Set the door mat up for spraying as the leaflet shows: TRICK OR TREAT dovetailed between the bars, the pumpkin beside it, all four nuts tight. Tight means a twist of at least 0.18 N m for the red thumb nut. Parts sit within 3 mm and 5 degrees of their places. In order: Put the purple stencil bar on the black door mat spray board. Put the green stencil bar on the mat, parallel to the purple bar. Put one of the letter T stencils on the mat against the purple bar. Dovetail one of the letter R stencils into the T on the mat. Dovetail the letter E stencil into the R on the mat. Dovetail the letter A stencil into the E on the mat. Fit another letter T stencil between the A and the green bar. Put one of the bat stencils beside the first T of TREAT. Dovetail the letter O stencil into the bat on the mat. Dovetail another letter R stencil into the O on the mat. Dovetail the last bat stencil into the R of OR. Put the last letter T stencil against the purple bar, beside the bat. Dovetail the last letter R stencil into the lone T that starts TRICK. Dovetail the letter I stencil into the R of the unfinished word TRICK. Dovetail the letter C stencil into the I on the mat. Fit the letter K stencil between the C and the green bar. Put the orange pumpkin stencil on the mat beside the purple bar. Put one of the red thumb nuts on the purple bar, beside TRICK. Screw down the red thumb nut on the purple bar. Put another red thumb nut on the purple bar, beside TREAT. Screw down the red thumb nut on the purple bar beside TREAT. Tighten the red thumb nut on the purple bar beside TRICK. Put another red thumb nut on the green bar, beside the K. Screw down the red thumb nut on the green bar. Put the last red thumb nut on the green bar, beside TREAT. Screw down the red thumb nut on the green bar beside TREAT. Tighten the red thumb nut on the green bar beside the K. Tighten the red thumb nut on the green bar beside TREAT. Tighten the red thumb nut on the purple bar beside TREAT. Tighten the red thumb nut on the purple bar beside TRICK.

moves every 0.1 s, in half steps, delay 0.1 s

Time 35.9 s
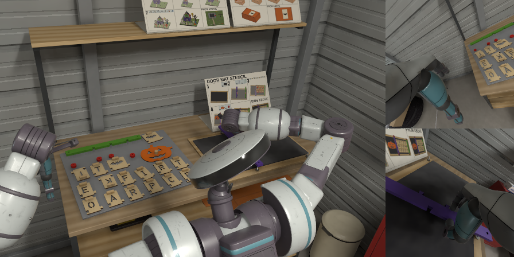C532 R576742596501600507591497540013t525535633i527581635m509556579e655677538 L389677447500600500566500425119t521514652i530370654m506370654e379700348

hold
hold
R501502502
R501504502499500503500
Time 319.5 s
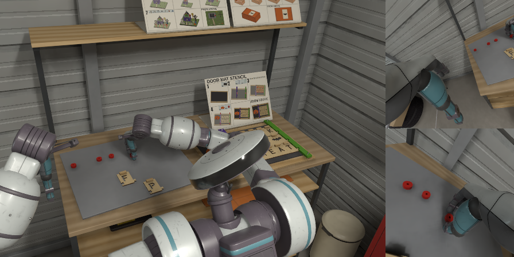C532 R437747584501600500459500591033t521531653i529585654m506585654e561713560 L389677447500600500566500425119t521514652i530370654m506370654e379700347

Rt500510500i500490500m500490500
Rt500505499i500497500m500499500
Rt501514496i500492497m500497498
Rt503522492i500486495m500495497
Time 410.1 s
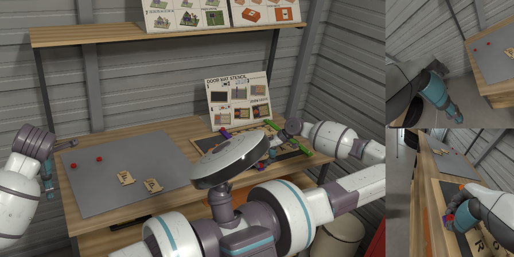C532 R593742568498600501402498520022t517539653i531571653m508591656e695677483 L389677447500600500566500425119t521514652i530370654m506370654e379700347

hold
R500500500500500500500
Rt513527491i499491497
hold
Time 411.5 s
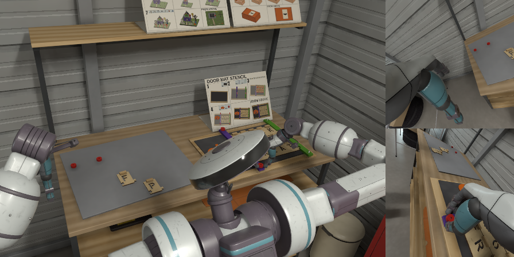C532 R593742568499600501402499521028t516536653i531575654m507594656e694677483 L389677447500600500566500425119t521514652i530370654m506370654e379700347

Rt501499500m500499500
hold
Ri500499500m500498500
R500496500m500498500
R501486502t500499500i500501500m500499500
R500474504
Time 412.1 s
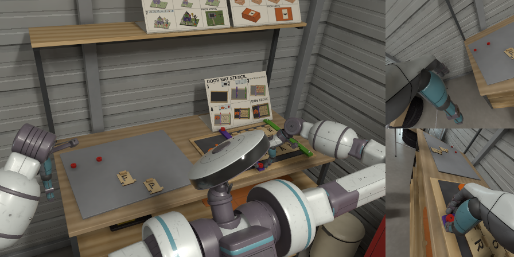C532 R593741568499600501402499522029t517535653i531576654m507593656e694677483 L389677447500600500566500425119t521514652i530370654m506370654e379700347

R489472523
R475476551500502500500t501497500i500504500m500498499
R463486577t503497500i500506501m499496499
R458494592500502500500i499506501m499495499
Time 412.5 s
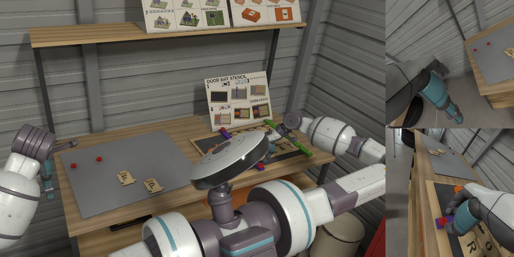C532 R591736573499600501402499522031t517533653i531578654m507592656e693681489 L389677446500600500566500425119t521514652i530370654m506370654e379700347

R455500595t503499500i499504501m499495499
R454500594501504497500
R452500595i500502500
R452500595i500501500e423576589
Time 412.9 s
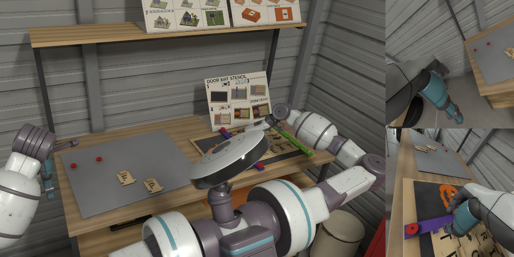C532 R581735593499600500403499524034t521531653i530584655m506586655e682703510 L389677447500600500566500425119t521514652i530370654m506370654e379700347

R452500595503502498500e421556581
R452498595503504498500e415540580
R452498595
R452498595
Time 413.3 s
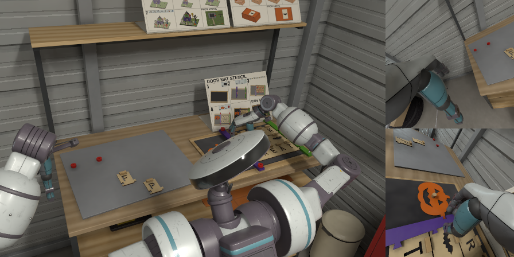C532 R571735614500600500403500525034t521531653i530585655m506586655e665716529 L389677447500600500566500425119t521514652i530370654m506370654e379700347

R452500595503504498500
R453500596
R456498593e410492555
R458500584503502498500
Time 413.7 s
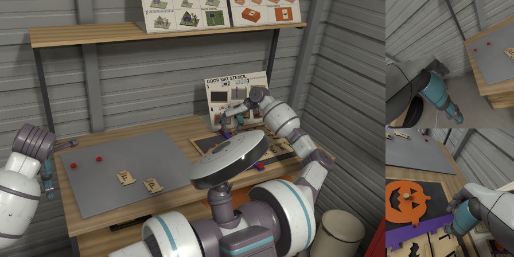C532 R562735634500600499404500527034t521531653i530585655m506586655e644721544 L389677447500600500566500425119t521514652i530370654m506370654e379700347

R469504564
R482516539
R494516518
hold
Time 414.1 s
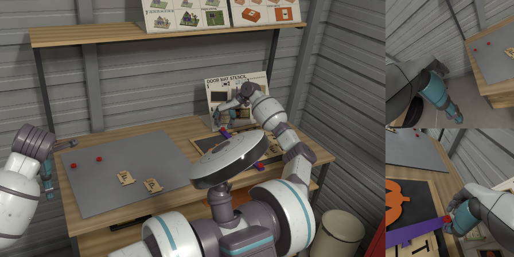C532 R554738648501600500404501528034t521531653i530585655m506586655e629719552 L389677447500600500566500425119t521514652i530370654m506370654e379700347

hold
hold
hold
R498502501t500501500i500499500
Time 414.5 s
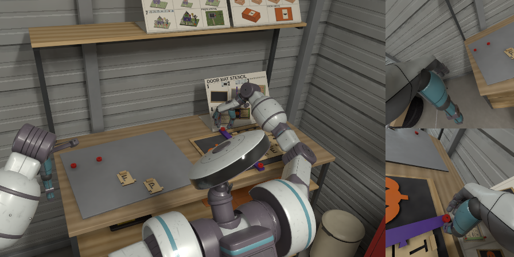C532 R555738648501600501404501528034t521531653i530585655m506586655e629719552 L389677447500600500566500425119t521514652i530370654m506370654e379700347

R500508500t501504499i500497499m500498499
R500512500501498502500t500501500i500499500m500498500
R499512498501496502500t500502500i500498500m500499500
R499510498498496501500t501505499i500496499m500499499
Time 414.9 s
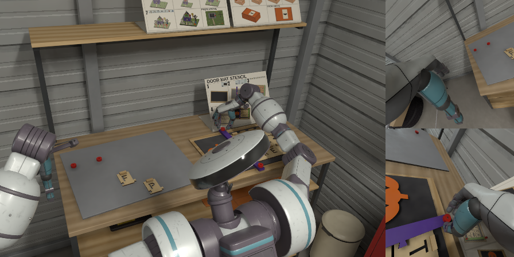C532 R554739649501600501404500528030t521533652i530583654m506584654e629720551 L389677447500600500566500425119t521514652i530370654m506370654e379700347

R499510498498496501500t500499500i500501500m500501500
R499508498t500498501m500500501
Ri500503501m500500501
hold
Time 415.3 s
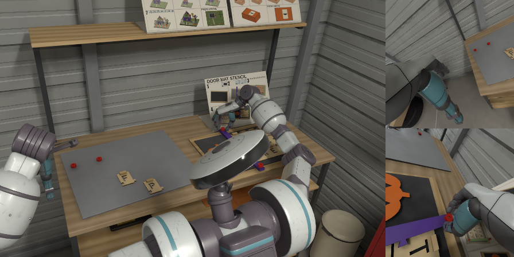C532 R554742648500600501403500525030t521533653i530583654m506585654e629721551 L389677447500600500566500425119t521514652i530370654m506370654e379700347

Rt500501500m500499500
Rt500505500i500496500m500495500
Rt500508500i500493500m500492500
Rt500505500i500490500
Rt500500499i500494500m500494500
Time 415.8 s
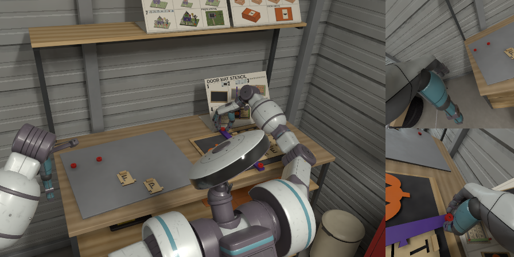C532 R554742648500600501403500525024t521536654i530581655m506580655e629721551 L389677447500600500566500425119t521514652i530370654m506370654e379700347

Rt500503499i500498499m500499499
Rt501514496i500493497m500497498
Rt502524493i500487495m500495497
Rt503529490i500484494m501493497
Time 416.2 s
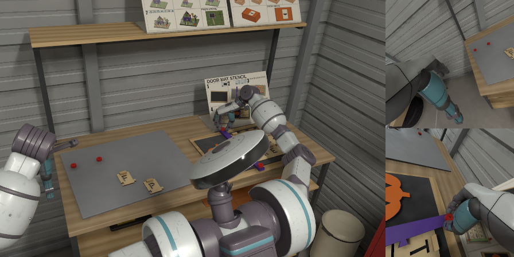C532 R554742648500600500403500525017t521538653i530577654m506574653e629721551 L389677447500600500566500425119t521514652i530370654m506370654e379700347

R498500501500512500500t503527491i499483494
R498500501500526500500
R497500499500536500500m500495498
R498500501501540502500t505526491
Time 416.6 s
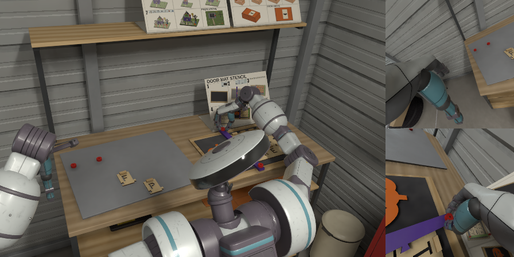C532 R554742648500600500407500537015t519539653i530576654m506573653e631722550 L389677447500600500566500425119t521514652i530370654m506370654e379700347

R498500501501540502500t507526491e533498485
R499500503503538501500
R499500503503538501500
R499500503501540502500t510526491
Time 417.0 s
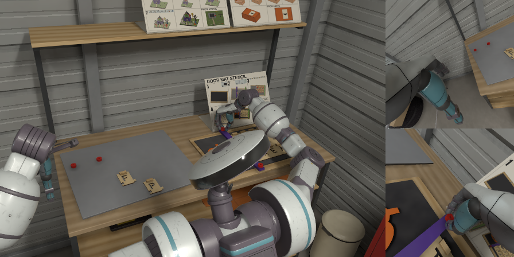C532 R554742648500600501421500562014t516540652i530574654m506573653e638722547 L389677447500600500566500425119t521514652i530370654m506370654e379700347

R500500504501542502500
R500500504500540500500t512526491i499487495m500493497
R500500504500540500500
R502500503502542499500
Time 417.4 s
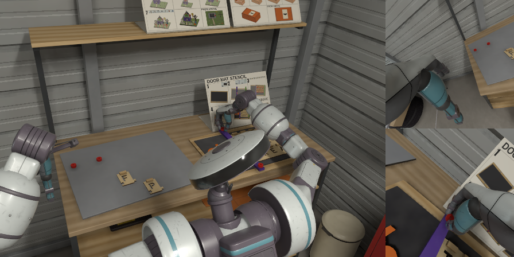C532 R554742648500600500445500584013t516540652i531573654m505574653e640722546 L389677447500600500566500425119t521514652i530370654m506370654e379700347

R502500503503542501500t513526491
R503500505501540502500
R503500505500540500500t514526491e493492507
R503500505502542499500
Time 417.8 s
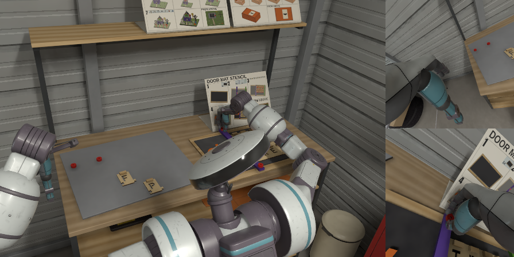C532 R553742648499600500468499595013t516540652i531573654m505574653e640722546 L389677447500600500566500425119t521514652i530370654m506370654e379700347

R503500505502542499500
R503500505500542500500t515526491
R503500505500542500500
R505500504502542499500
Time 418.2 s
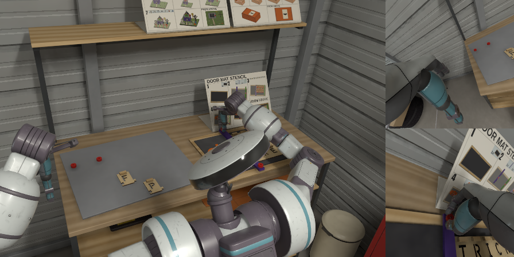C532 R553742648499600500496500600013t516540652i531573653m505575654e637722547 L389677447500600500566500425119t521514652i530370654m506370654e379700347

R505500504501542497500
R505500504499542498500t517527491m501491496
R505500504500544500500
R504500502502542499500
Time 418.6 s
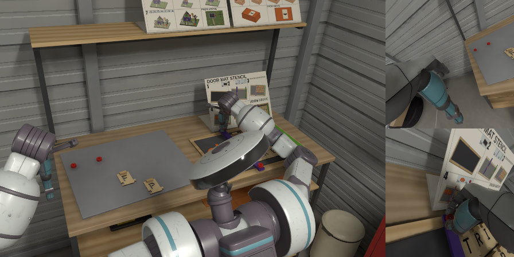C532 R553742648499600500525500597013t519540653i531573654m505575653e631723550 L389677447500600500566500425119t521514652i530370654m506370654e379700347

R504500502501530497500
R504500502501516497500
Rt509525491i498487495m501489496
R506498499t499520493m501488496
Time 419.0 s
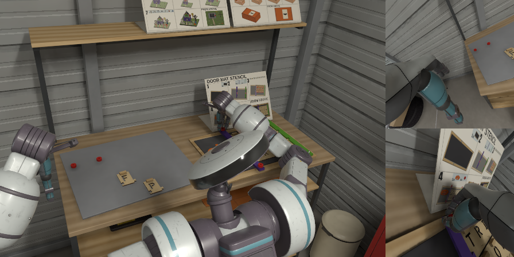C532 R553742649500600501541499591003t534550651i531571653m505575653e626723552 L389677447500600500566500425119t521514652i530370654m506370654e379700347

R502498499500500500500t489512495i499489496m501492498
Ri499489496
Rt490513495i499489496
Rm501492497
hold
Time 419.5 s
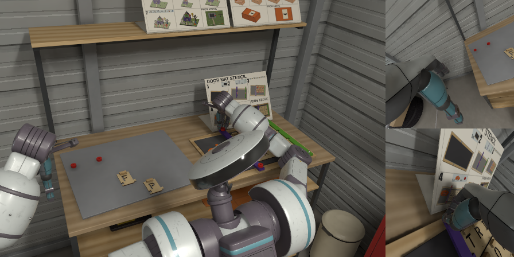C532 R553742649500600502541499591000t534554650i529569653m505574654e626723552 L389677447500600500566500425119t521514652i530370654m506370654e379700347

R506498494t492510496i500490497m501493498
R509498495t492498500i500500499m501500499
R510498494497502499500t490483503i500510501m500507500
Rt489479504i500514502m500509501
Rt487476504i500514502m500509501
R508500498500500500500t487483502i500507501
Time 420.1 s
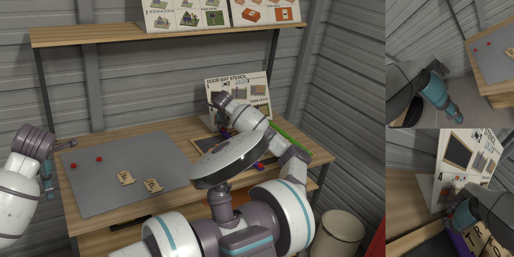C532 R553741648500600501541499591022t527538653i530580654m506581654e625723552 L389677447500600500566500425119t521514652i530370654m506370654e379700347

Rt495495500i500502500m500502500
Rt499502500i500499500
R497500499500482500500t502504500m500499500
R499500498500452500500
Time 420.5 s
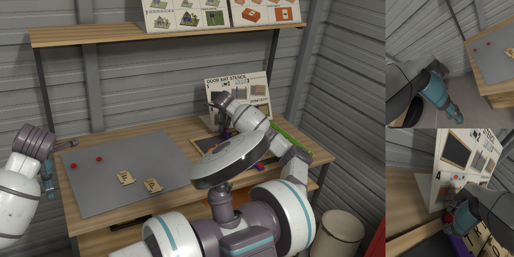C532 R554742648500600501540499592034t520530653i530584655m506585655e626723552 L389677447500600500566500425119t521514652i530370654m506370654e379700347

R502498499500430500500
R504498500500424500500e557492474
R502500499501422502500
R500500500499422503500
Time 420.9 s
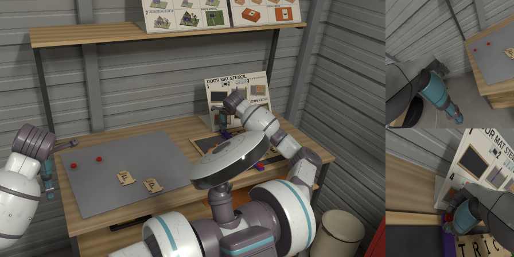C532 R554741648502600501491500600031t522532654i530584655m506584655e635723548 L389677447500600500566500425119t521514652i530370654m506370654e379700347

R501502502499422503500
R501502502499422503500
R501502502499422503500
R501502502499422503500
